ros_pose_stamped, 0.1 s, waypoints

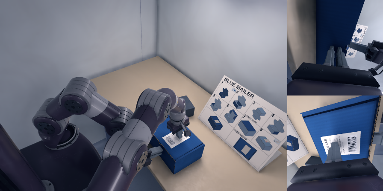R 549 58 127, 17 0 -99, -99 2 -17, 0. L 431 62 81, 95 0 -31, 31 -1 95, 12. Base. Camera 77 -409 951, 38 65 -66, 85 -53 -3
right_pose: {position: {x: 0.5493, y: 0.0585, z: 0.1268}, orientation: {x: -0.699, y: 0.710, z: -0.059, w: 0.059}}
right_gripper: {position: 0.0000}
left_pose: {position: {x: 0.4310, y: 0.0619, z: 0.0811}, orientation: {x: 0.576, y: 0.570, z: 0.416, w: 0.413}}
left_gripper: {position: 0.0122}
base: {forward: 0.0000, left: 0.0000, turn_left: 0.000}

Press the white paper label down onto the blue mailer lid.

right_pose: {position: {x: 0.5367, y: 0.0589, z: 0.1228}, orientation: {x: -0.699, y: 0.710, z: -0.058, w: 0.058}}
left_pose: {position: {x: 0.4321, y: 0.0620, z: 0.0808}, orientation: {x: 0.575, y: 0.571, z: 0.415, w: 0.415}}
base: {forward: -0.0001, left: 0.0000, turn_left: 0.000}
